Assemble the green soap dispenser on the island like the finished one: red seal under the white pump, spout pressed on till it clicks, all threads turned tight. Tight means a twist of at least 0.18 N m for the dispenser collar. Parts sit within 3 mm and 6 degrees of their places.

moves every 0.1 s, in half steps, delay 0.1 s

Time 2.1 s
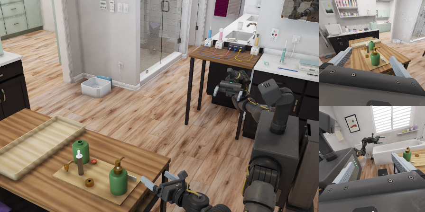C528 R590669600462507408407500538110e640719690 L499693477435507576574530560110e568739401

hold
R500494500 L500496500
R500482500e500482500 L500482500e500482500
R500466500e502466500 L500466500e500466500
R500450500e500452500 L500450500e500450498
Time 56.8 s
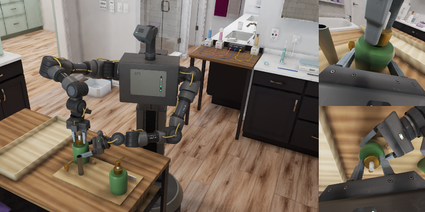C528 R403734586500600500596500474051e363647629 L400749585406526479478500598086e524742619

R500500500500476500500
R499500498500436500500e506488501
R500498500500402500500
R500498500500390500500
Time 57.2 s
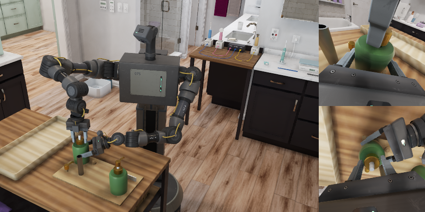C528 R403734586500600500600500500051e363647629 L400749585406526479478500598086e524742619

R500500500500386500500
R500500500500386500500e507486500
R500500500500386500500
R502498499500386500500
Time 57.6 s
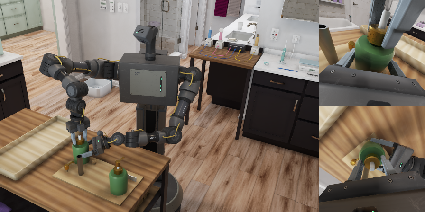C528 R403734586501600500572500570051e364645629 L400749585406526479478500598086e524742619

R500500500500386500500e507486500
R500500500500386500500
R500500500498386501500
R501500502498386501500
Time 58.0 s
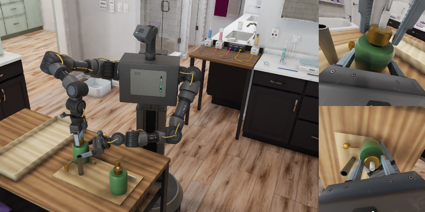C528 R403734586501600500502500600051e366642629 L400749585406526479478500598086e524742619

R500500500500386500500e508486501
R500500500500386500500e503496500
R500498500500388500500
R500498500500386500500
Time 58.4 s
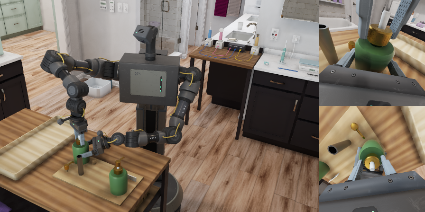C528 R403734586500600500432500573051e367640629 L400749585406526479478500598086e524742619

R500500500500386500500
R500500500500386500500e499504498
R501500502500386500500
R500500500500388500500
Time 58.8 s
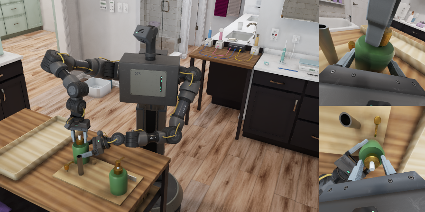C528 R403734586500600500400500504051e367640629 L400749585406526479478500598086e524742619

R500500500500388500500
R500500500500388500500e497506500
R500500500500386500500
R500500500500386500500
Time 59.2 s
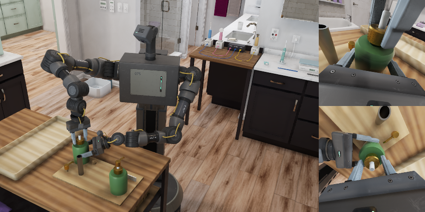C528 R403734586500600500425500434051e367640629 L400749585406526479478500598086e524742619

R500498500500408500500
R500498500500450500500
R500500500
hold
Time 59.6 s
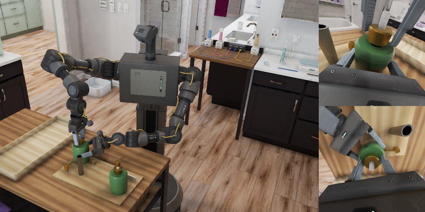C528 R403733586500600500468500405051e367639629 L400749585406526479478500598086e524742619

R500500500500500500460
R500500500500500500460
R500500500500502500460
R500500500500502500460
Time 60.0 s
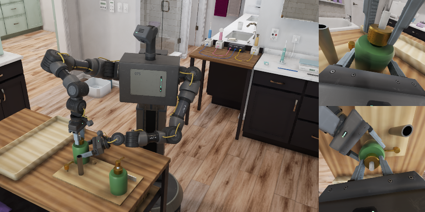C528 R403734586500600500468500405041e367639629 L400749585406526479478500598086e524742619

hold
hold
R500500500500522500500
R500500500500564500500
R500500500500598500500
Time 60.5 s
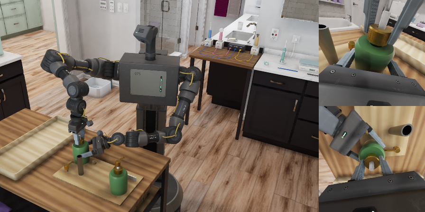C528 R403734586500600500466500406040e367640629 L400749585406526479478500598086e524742619

R500500500500612500500
R500500500500614500500
R500500500500614500500e497508500
R500500500500614500500
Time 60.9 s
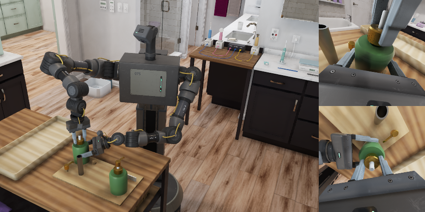C528 R403734586500600500412500453040e365643629 L400749585406526479478500598086e524742619

R500500500500614500500
R500500500500612500500
R500500500500614500500
R500500500500614500500e503494500
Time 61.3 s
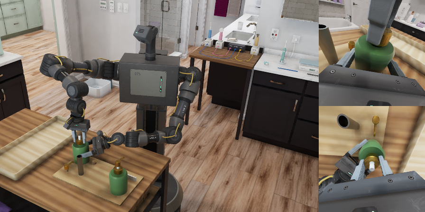C528 R403734586500600500404500528040e364645629 L400749585406526479478500598086e524742619

R500500500500614500500
R500500500500612500500e503494500
R500500500500614500500
R500500500500614500500
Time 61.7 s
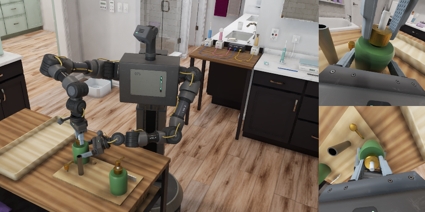C528 R403734586500600500451500587040e364645629 L400749585406526479478500598086e524742619

R500500500500616500500e503494500
R500500500500614500500
R500500500500614500500e502498499
R500500500500612500500
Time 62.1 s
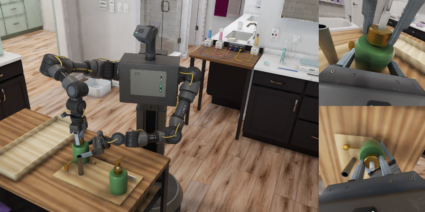C528 R403734586500600500526500596040e364645629 L400749585406526479478500598086e524742619

R500500500500612500500e499504498
R500500500500614500500e504492499
R500500500500614500500
R500500500500614500500e500500500
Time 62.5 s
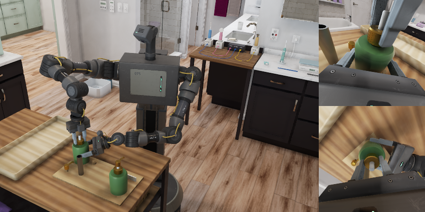C528 R403734586500600500581500559040e364645629 L400749585406526479478500598086e524742619

R500500500500614500500
R500500500500590500500
R500500500500548500500
R500500500500516500500
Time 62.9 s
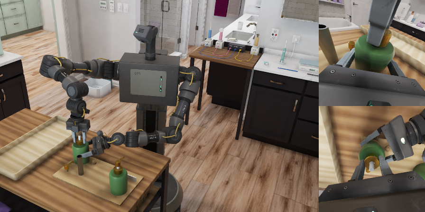C528 R403734586500600500598500481040e364646628 L400749585406526479478500598086e524742619

hold
hold
R500500500500500500510
hold
hold
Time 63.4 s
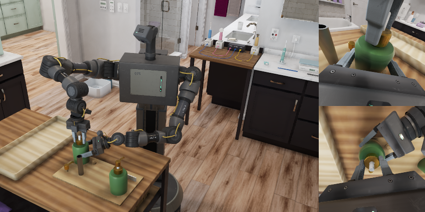C528 R403734586500600500596500474040e363647628 L400749585406526479478500598086e524742619

hold
R500500500500492500500
R501500502500456500500e504490502
R501500502500416500500
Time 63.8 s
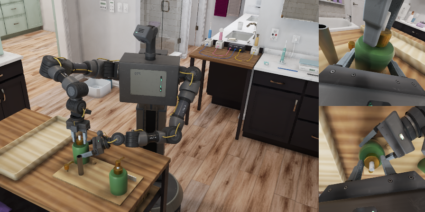C528 R403734586500600500597500475050e363647628 L400749585406526479478500598086e524742619

R500498500500394500500
R500500500500388500500
R500500500500386500500e507484500
R502500499500386500500
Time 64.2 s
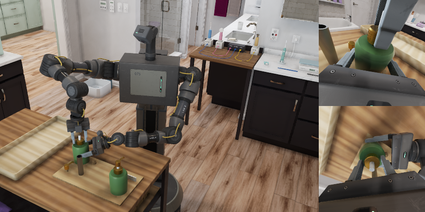C528 R403734586500600500593500537050e364645629 L400749585406526479478500598086e524742619

R500498500500388500500
R500500500500386500500
R500500500500384500500e508484501
R500500500500386500500
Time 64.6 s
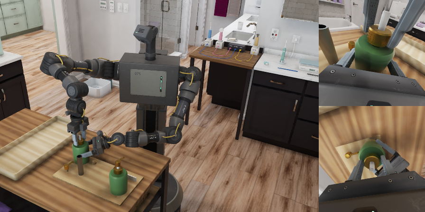C528 R403734586501600500540500592050e365643629 L400749585406526479478500598086e524742619

R501498502498388501500
R501500502500388500500e497504500
R500500500500386500500
R499500498500386500500
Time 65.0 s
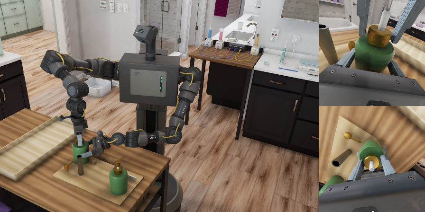C528 R403734586500600500465500593050e366641629 L400749585406526479478500598086e524742619

R500500500500384500500
R501500502500384500500e500502500
R500500500500388500500
R500500500500386500500
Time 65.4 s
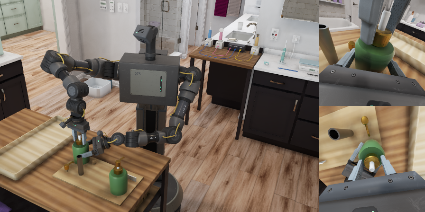C528 R403734586500600501409500542050e367641629 L400749585406526479478500598086e524742619

R500498500500386500500
R500498500500384500500e498500501
R500500500500386500500
R500502500500388500500
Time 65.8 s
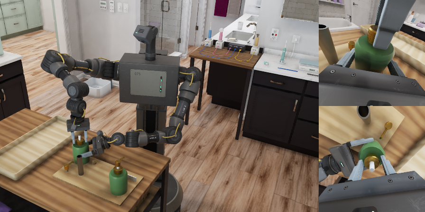C528 R403734586500600500406500466050e367640629 L400749585406526479478500598086e524742619

R500500500500386500500
R500498500500392500500e497504500
R500498500500430500500
R500500500500468500500
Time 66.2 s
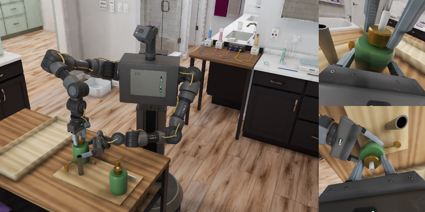C528 R403734586499600500448500415050e367640629 L400749585406526479478500598086e524742619

hold
R501500502500500500460
R500500500500502500460
R500500500500502500460
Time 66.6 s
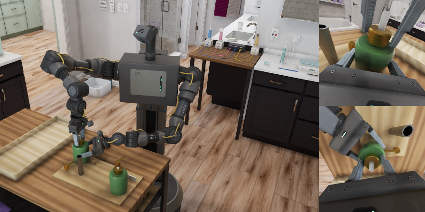C528 R403734586499600500468500405050e366640629 L400749585406526479478500598086e524742619

R500500500500500500460
R500500500500506500490
R500500500500542500490
R500500500500584500490
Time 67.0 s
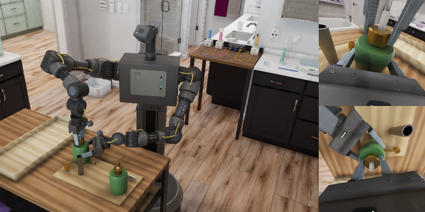C528 R403734586500600500468500405041e366640629 L400749585406526479478500598086e524742619

R500500500500608500500
R500500500500612500500e494510499
R500500500500614500500
R500500500500614500500
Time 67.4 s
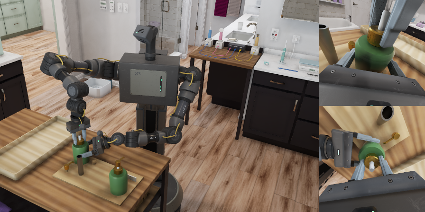C528 R403734586500600500417500444041e365643628 L400749585406526479478500598086e524742619

R500500500500614500500
R500500500500614500500e496510501
R500500500500614500500
R500500500500614500500e500496503
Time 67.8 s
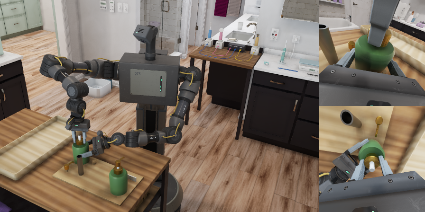C528 R403734586500600501402500518041e364646628 L400749585406526479478500598086e524742619

R500500500500614500500e501492502
R500500500498614501500
R500500500498614501500e497506500
R500500500500614500500
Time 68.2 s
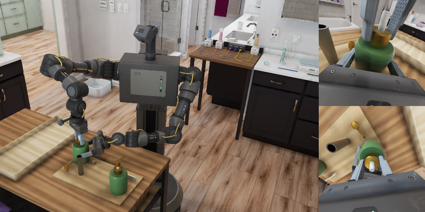C528 R403734586500600501442500582041e364645628 L400749585406526479478500598086e524742619

R500500500500616500500e501494502
R500500500500614500500e504490502
R500500500500612500500
R500500500500614500500
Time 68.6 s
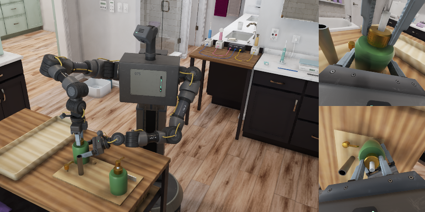C528 R403734586500600500507500600041e364645628 L400749585406526479478500598086e524742619

R500500500500614500500e497504500
R500500500500614500500e504490499
R500500500500616500500
R500500500500616500500e500500500
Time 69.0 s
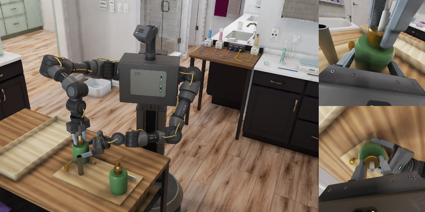C528 R403734586501600500580500560041e364646628 L400749585406526479478500598086e524742619

R500500500500614500500
R500500500500608500500
R500500500500574500500
hold
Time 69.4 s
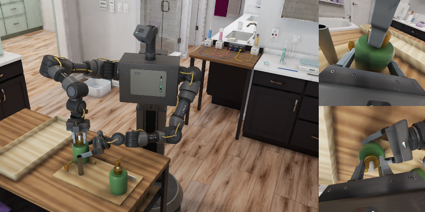C528 R403735585500600500599500489042e363647628 L400749585405526480479500598086e524742619

R501500502500510500500
R501500502500504500500
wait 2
R501500502500502500510
hold
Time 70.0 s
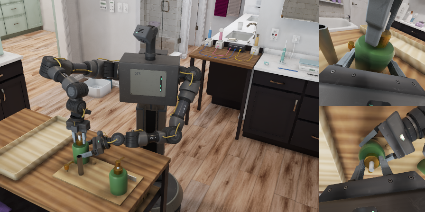C528 R403735585500600500597500475041e363647628 L400749585405526480480500598086e525742619

hold
hold
R500500500500478500500
R500500500500432500500e506488501
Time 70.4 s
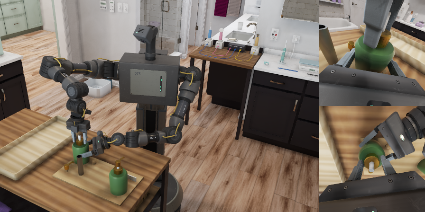C528 R403735586500600500597500476051e363647628 L400749585405526480479500598086e524742619

R500500500500396500500
R500498500500382500500
R500500500500380500500e507486500
R502500499500378500500
